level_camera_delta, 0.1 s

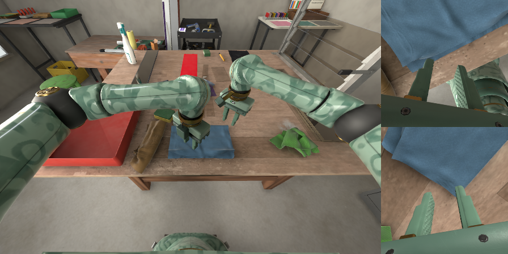R 161 394 368, 0 100 -1, -74 1 67, 31. L 1 391 256, 0 100 0, 74 1 -67, 31. Base. Head 0 50. Camera 493, 0 77 64, 100 0 0

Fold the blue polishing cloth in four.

R501501509501482500500 L535501503500482499500
